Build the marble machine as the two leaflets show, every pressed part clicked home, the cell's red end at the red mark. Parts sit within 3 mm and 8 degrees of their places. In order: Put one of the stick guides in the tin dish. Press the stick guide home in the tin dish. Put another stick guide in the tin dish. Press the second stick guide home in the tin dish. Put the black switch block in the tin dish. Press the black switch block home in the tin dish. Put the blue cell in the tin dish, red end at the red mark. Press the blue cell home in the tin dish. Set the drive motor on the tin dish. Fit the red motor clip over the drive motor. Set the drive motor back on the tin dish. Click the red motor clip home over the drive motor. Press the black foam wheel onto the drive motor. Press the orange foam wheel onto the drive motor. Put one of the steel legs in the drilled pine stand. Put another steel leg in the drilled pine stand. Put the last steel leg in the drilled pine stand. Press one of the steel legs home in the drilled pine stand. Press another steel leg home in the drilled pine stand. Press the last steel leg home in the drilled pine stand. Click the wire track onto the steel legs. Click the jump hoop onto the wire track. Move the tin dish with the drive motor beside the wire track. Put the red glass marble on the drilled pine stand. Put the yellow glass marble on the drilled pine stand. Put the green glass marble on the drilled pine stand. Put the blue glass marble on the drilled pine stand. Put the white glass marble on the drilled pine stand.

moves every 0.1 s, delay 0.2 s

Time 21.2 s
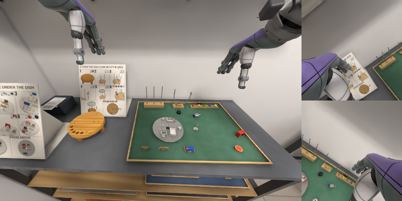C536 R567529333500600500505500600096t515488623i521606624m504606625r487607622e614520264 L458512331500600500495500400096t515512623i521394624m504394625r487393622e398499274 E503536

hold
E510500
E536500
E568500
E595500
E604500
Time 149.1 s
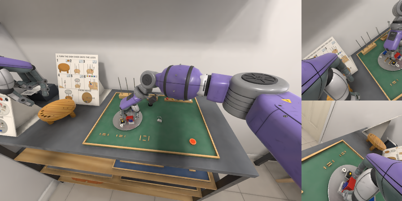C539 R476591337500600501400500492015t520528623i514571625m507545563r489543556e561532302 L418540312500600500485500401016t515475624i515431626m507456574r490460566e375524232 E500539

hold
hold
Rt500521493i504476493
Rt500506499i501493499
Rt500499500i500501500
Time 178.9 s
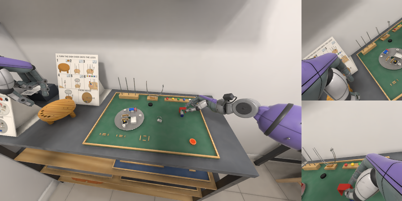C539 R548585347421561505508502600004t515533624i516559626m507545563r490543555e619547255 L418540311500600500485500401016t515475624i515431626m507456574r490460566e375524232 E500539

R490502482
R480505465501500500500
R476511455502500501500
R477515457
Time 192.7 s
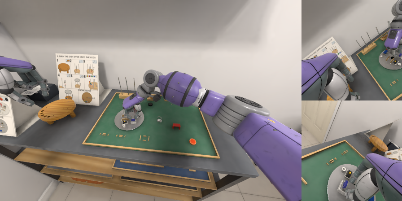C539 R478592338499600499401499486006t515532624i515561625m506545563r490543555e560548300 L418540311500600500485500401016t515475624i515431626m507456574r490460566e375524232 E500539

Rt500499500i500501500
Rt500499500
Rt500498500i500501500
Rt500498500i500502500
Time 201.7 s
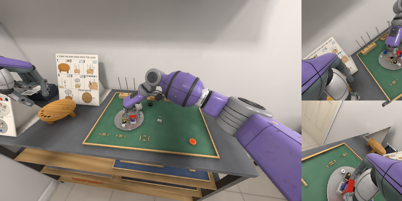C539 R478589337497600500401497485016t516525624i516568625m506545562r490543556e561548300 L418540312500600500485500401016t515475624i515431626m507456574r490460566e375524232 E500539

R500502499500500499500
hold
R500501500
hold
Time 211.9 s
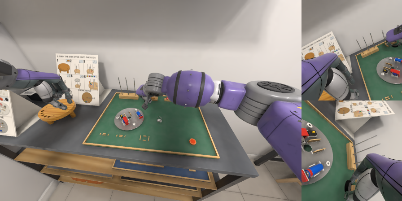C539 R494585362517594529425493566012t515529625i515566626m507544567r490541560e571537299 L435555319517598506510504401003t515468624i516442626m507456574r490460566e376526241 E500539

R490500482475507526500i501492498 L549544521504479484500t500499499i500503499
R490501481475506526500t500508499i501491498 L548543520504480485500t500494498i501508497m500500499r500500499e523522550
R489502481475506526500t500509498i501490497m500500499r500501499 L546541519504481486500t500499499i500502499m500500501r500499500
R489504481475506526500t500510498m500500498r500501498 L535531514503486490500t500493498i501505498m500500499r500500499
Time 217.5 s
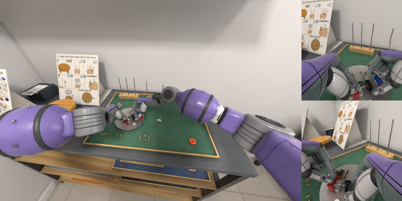C539 R479593342448577462440499580012t514528625i515565626m507543568r490541561e576558293 L468589334542586528555500416000t519459623i518449624m506456567r490459560e392544272 E500539

Lm500500497r500499498
R498501500 Lt499489496i502509496m500499498r500499498
hold
Rt502508498i501494499 Lt499487496i502510496m500499499r500499499
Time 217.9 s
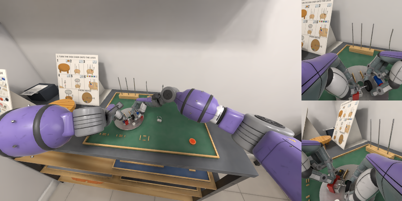C539 R479594342448576462440499580012t514528625i515565626m507543568r490541561e575558292 L468589334542586528555501416000t519459623i517450624m506456563r490458557e392544272 E500539

Lt498487495i501511495
hold
Lt498488496i501510496
Rt500508498i501491498 Lt498489496i502509496
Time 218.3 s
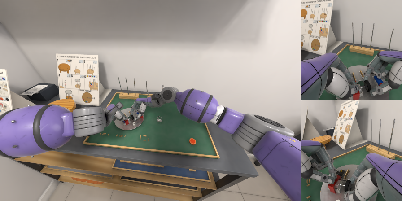C539 R479594342448576462440499580011t515529625i515566626m507544568r490541561e575558293 L468589334542586528555501416000t519459623i517450624m506455563r490457556e392544272 E500539

R498500500t500510497i501489497m500501499r500501498
R495500498t500511497i501488497m500501498 Li501508496
R494501497m500500497r500501497 Lt497490497
R494501497t501511498m500500497 Lt497489496
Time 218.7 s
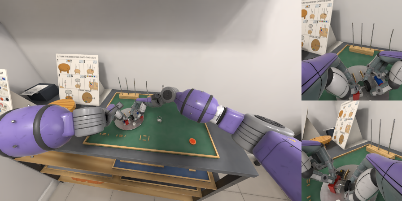C539 R478593341448576462440499580011t514529625i515566626m507544567r490542560e575558293 L468589334542586528555501416000t519459623i518450624m506455563r490457556e392544272 E500539

R494501497i501493498m500501498r500501498 Lt498487496i502511496
R493501496t504507498i502491497 Lt498487495
R493501496t504509497i502490496m500501499r500501499 Li502511495
R492501495t505511496i502488496 Lt497489496i501509496
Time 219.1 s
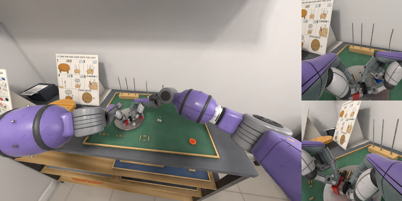C539 R476593340448577462440499580004t512535624i515561625m507545564r490543557e574558293 L468589334542586528555501416000t519459623i517450624m506455563r490457556e391544272 E500539

R493501495t506513496i502487496r500500499 Lt497491497i501506497
R494501496499499500500t508514496i502485495 Lt498492497i501505498
Rt509515495i503484494 Lt498493498
Lt498492497i501506498
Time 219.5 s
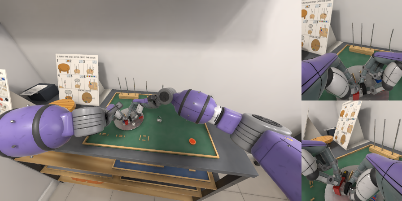C539 R475593339448577462440499580003t510535623i515561625m507545563r490543556e574558293 L468589334542586528555500416000t519459623i517449624m506455563r490457556e391544271 E500539

Rt510515495 Lt498489497i502508497
Lt498489496i502509496
Rt508511497i502488496
R497501497t502504499i500496499 Lt497491497i500507497
R499501499t500499500i500501500 Lt497493498i500506498
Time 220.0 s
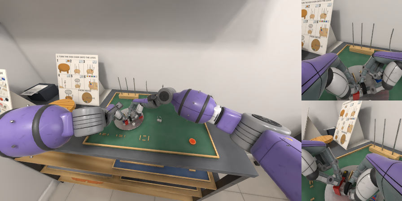C539 R475593340449577462440499580003t510535623i516561625m507545563r490543556e574558293 L468589334542586528555500416000t519459623i518449624m506455563r490457556e391544271 E500539

R500501500t500498500i500501500
R501502501t500497500i500501500
Rt501497500i500502500 Lt497494498i500505498
R501501502t502491501i500506500m500500502r500499502 Lt497495499i500503499
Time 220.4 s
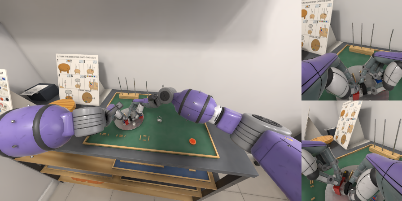C539 R476593340449577461439499580006t509534622i515564625m507545563r490543556e574558293 L468589334542586528555501416000t519459623i518449624m506455563r490457556e392544272 E500539

R502500503t504488501i500509500m500501504r500499505 Lt497497499i500502499m500500501r500500501
R503497504t506489501i500506500m500498507r500497506 Lt497498499i500501500m500501502
R505493505t504495501m499498508r500498507 Li499500500m500501503r500501502
R505491505t502499501m499498506r500499505 Lm500501503r500501503
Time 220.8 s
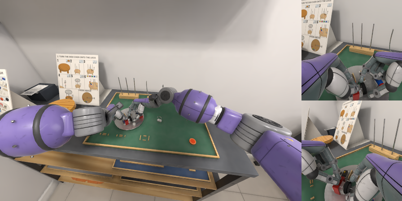C539 R477593340449576461439500580021t513523623i515571625m507545567r490541560e574558293 L468589334542586528555501416000t519459623i517449624m506455563r490457556e392544272 E500539

R503493503m500500504 Lt497495499i500503499m500500501r500501502
Rm500500502r500500502 Lt498492498i501505498m500500499r500499500
Lt498490497i501507497m500499498r500499498
Lt498492497i501506497m500499498
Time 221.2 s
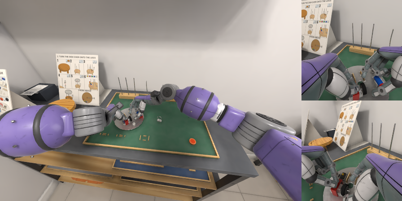C539 R478590341449577461439499580021t515522624i515572625m506543574r490540565e575557293 L468589334542586528555501416000t519459623i517449624m506456565r490458558e392544272 E500539

R501500501 Lt497495498i500503499r500500498
R504494501502499499500i499501501
R510487499505497499500e511490500 Lt498494498i501505499
R520490493512492497500 Lt498491497i501507497
R529498486519487495500
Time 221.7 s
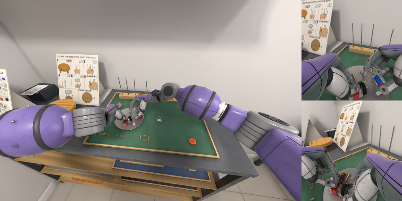C539 R480587341450578463438497578022t515522624i515573626m506543574r490540566e578555293 L468589334542586528555501416000t519460623i517450624m506455564r490457556e392544272 E500539

R536501481524483494500i500499499 Lt497492498i500504498m500500499
R540502478527481493500
R541502477527481492500 Lt497491497i501506498
R541502477527481492500e538492470 Lt497492497
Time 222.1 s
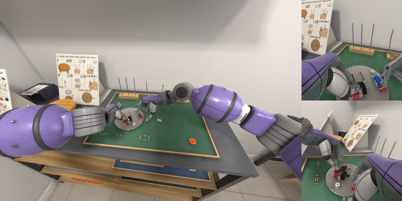C539 R498587332466593487418478553021t515522624i515572625m506543574r490540566e593553285 L468589334542586528555501416000t519459623i517449624m507455563r490457556e392544272 E500539

R541503477527480493500e537491467 Lt498494498i501505499r500499500
R542504476527480493500e536491462 Lt497495498i500503499
R543504477527480493500 Lt497496499i500501499m500500501
R544504477528480492500 Lt497497499i500499500m500501502r500501502
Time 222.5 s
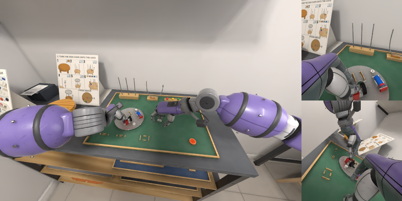C539 R517588323476595519405472517021t515522624i515572625m506543574r490540566e609550270 L468589334542586528555501416000t519460623i517450624m507455563r490457556e392544272 E500539

R543505477528481492500 L500511500t497498500m500501503r500502503
R542506477527481493500 Lt497495498i500503499
R541509479526482493500 Lt497492497i501506498m500500501r499500500
R538512482524483493500 Lm500499499r500499498
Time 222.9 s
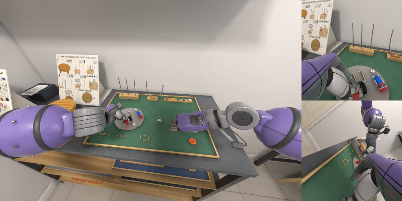C539 R535589313476583551403484479021t515522624i515572625m506543574r490540566e622543249 L468589334542586528555501416000t519459623i517449624m507456566r490458559e392544272 E500539

R532511485520486494500 Lm500499498
R522507490514490496500 Lt497490497i501507497
R512503495508494498500 Lt497491497m500500498
Lr500499499
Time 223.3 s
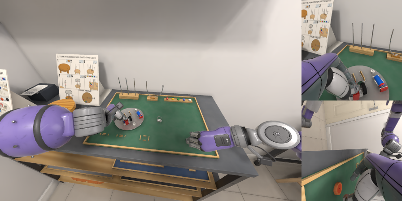C539 R547592308471570566408498461021t515522624i515572625m506543574r490540566e626534235 L468589334542586529555501416000t519460623i517449624m507455564r490457557e392544272 E500539

R501501501 Lt497492497i501506498
hold
Lt497493498i500505498
R500502502
R499505503 Lt497493498i500504498
R498509504 Lt497494498
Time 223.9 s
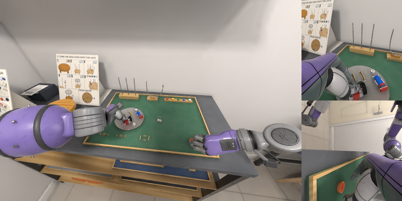C539 R548592308470568567409500459021t515522624i515572625m506543574r490540566e627533234 L468589334542586529555501416000t519460623i517449624m507455563r490456556e392544272 E500539

R497513505 Li500503499
R497513505 Li501504499
R498510504 Lt497492497i501506498
R499505502
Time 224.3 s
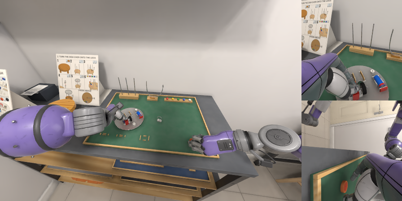C539 R547597309470568567409500459021t515522624i515572625m506543574r490540566e626537236 L468589334542586528555501416000t519459623i517449624m507455563r490456556e392544272 E500539

hold
Rt501499500 Lt497493498i500505498
Rt501501500
Rt501505500i500496500
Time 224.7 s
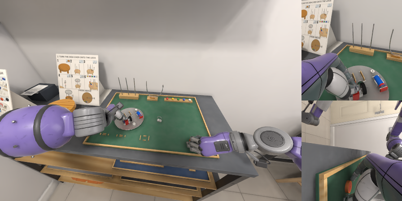C539 R547598309470568567409500459021t514522624i515572625m506543574r490540566e626537236 L468589334542586529555501416000t519459623i517449624m507455563r490456556e392544272 E500539

Lt497494498i501504499
Rt501506500
Rt501506500i500496500 Lt497495498i500503499
Ri500496500 Lt497496499i500502499m500500501r500501501
Rt501506500i500495500 Lt497497499i500501500m500500502
Rt501506500i500495500 Lr500501502
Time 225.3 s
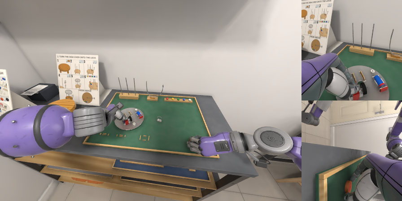C539 R547598309470568567409500459014t514527625i515569625m506543574r490540566e626537236 L468589334542586529555501416000t519460623i517449624m507455563r490457556e392544272 E500539

Rt501502500i500499500 Lt497495499i500503499
Rt502505498i501494498m500500499r500500499 Lt497496499i500502499
Rt502508497i501492498m500500497r500500497 Lt497497499i500500499m500501501
R500497502t502507498i501493498 Lt497498499i500499500m500501502r500501501
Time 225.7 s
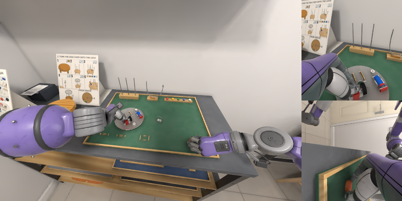C539 R547598309470568567409500459012t514529625i515568626m506543574r490540566e626537236 L468589334542586529555501416000t519459624i517449624m507455565r490458558e392544272 E500539

R500491502t502508498i501492498m500500497r500500497 Lr500501502
R499490501t501507499i501493499m500500497r500500497 Lt497494498i500504499
R499495501t500505499i501495499m500500497 Lt498489496i502510496r500499500
Rr500501498 Lt498486495i502512495m500500498r500499498
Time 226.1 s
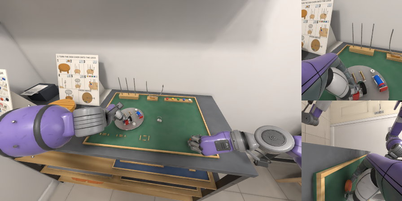C539 R547596309470568567409500459011t515529624i515567625m506543570r490540562e626536236 L468589334542586528555501416000t519459623i517449624m507456566r490459559e392544272 E500539

hold
Lm500500497r500499498
R496490504497502501500 Lt498487495i502510496m500499498r500499498
R488474508492505502500 Lt498489496i502509497
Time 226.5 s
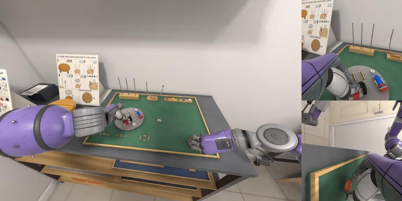C539 R547595309470568567409500459011t514529625i515567625m506543568r490541560e626536236 L468589334542586529555501416000t519459623i517449624m507456565r490458558e392544272 E500539

R479473512486509503500 Lt497490496i501508497
R472485516481512505500e492514531 Lt497491497i501507497
R467494520477515507500e486519541 Lt496493498i500505498
R463498522473518507500 Lt496494498i500503499
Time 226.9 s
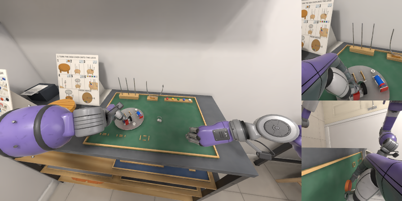C539 R540586313473577559405491469011t514529625i515567625m506543568r490541560e624540244 L468589335542586529555501416000t519459623i517450624m507455563r490457556e392545272 E500539

R459499524471520508500
R459499524471519508500
R459499525471519508500 Lt497495498
R460500525471520508500t500506498 Li501502499
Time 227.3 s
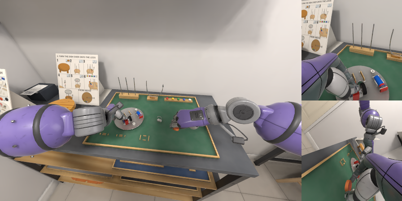C539 R522585322476593527404473506011t514529625i515567625m506543568r490541560e614547264 L468589334542586529555501416000t519459623i517449624m507455563r490457556e392544272 E500539

R461501524471520508500t501507498i501494499m500501499
R461501524471520508500t501508498i501493499r500501499e467505532 Lt497492498i501505499
R461501524472520508500t501508498m500501498r500501498e466503529 Lt497488496i501509496
R461502524471520508500i501492498m500500498e465504526 Lt497486495i501511495
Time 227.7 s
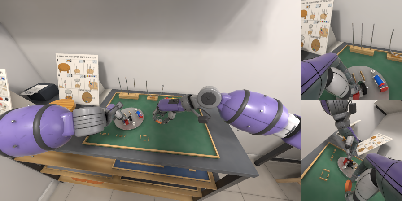C539 R507585330469595497413473540011t514529624i515567625m506544567r490541560e600551280 L468589334542586529555501417000t520459623i518449623m507455563r490457556e392544272 E500539

R462505524472519508500e464506522 Lt497489496i501509496
R464507523473518508500m500500499r500500499e465507519 Lt497491497i501507498
R470512519478516506500 Lt497492497i501506498
R480518512485511504500 Lt497493497i501505498
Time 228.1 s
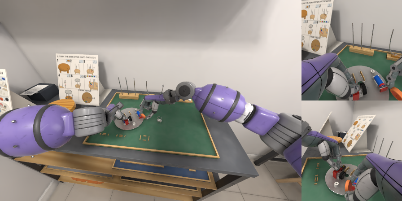C539 R487586340452581466433491574011t514529624i515567625m506544565r490542558e584554291 L468589334542586529555501416000t519459623i517449624m507455563r490457556e392544272 E500539

R490518507492506503500 Lt497495498i501502499
R497515504t501507499i501494499 Lt496497499i500501500r500501501
R500509502t500505499i500495499m500500501r500500501 Lt496494498i500503499m500500501
R501504501m500500502r500500502 Lt497490497i501507497
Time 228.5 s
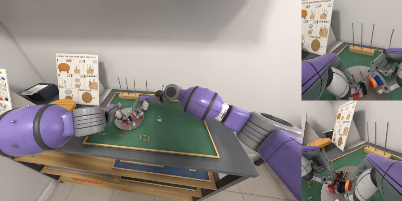C539 R481592342445573460441500581012t514529624i516567625m506544565r490542557e577557292 L468589334542586529555501416000t520459623i517450624m507455563r490457556e392544272 E500539

Rt501505499r500499502 Lt497489496i501508497
Lm500500499r500499499
Li501507497
Lt497491497i501506498
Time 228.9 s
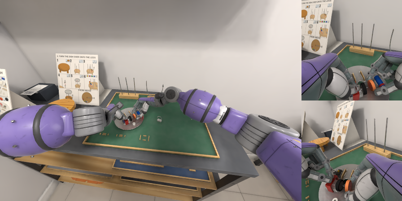C539 R481593343445573460442500581012t514529624i515567625m507544567r490542559e577558292 L468589334542586529555501416000t519459623i517450624m507455564r490458557e392544272 E500539

Lt497493498i501504499
R499501499499503500500 Lt497494498
R497501497499506500500 Li501503499
R497501496499506500500 Lt496496499i500501500
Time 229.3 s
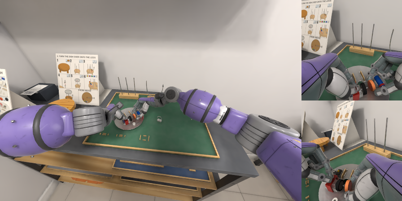C539 R481593342444573461443500582012t514529624i515567625m507544567r490541560e578558292 L468589334542586529555501416000t520459623i517450624m507455563r490457556e392544272 E500539

R497501498 Lt496498499i499499500m500501502r500501502
Lt496499500m500501503r500501503
Li499498501m500501504r500502503
Lt496497499i500500501m500500503r500501503
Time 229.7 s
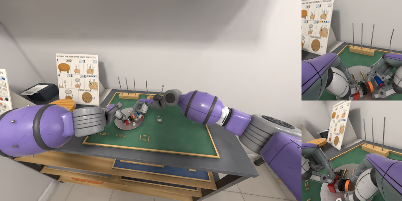C539 R480593341442573463447501585012t514529624i515567625m507544567r490541560e579557291 L468589334542586529555501416000t519460623i517450624m507456565r490457558e392544272 E500539

R499500500 Lt497493498i501504499m500500501r500500501
R499501500 Lt497494498m500500498r500499499
Lt496496499i500501499r500499498
Lt496497499i499499500m500500499r500500499
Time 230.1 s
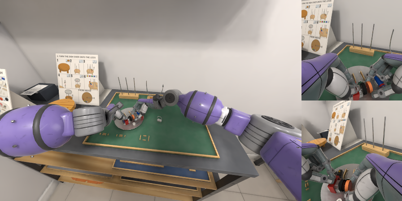C539 R480593341442573463447501585012t514529624i515567625m507544567r490541560e579557291 L468589334542586529555501417000t520460624i517450624m507456567r490458559e392544272 E500539

R499501501 Lt496498500i499498501m500500501
Lt496499500m500500502r500501502
Lt496497499i500501500r500501501
R499500500 Lt496498499i500499500
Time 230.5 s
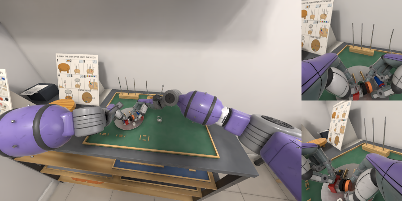C539 R480593341442573463447501585012t514529624i515567625m507544567r490541560e579557291 L468589334542586529555501416000t519459624i517450624m507456566r490458559e392544272 E500539

Lt496499499i500498500m500500501r500500501
Lt496500500
Rt499505499m500500501r500500501 Lt496498499i500500501m500500502r500500502
Lt497493498i501504499m500500501r500500501
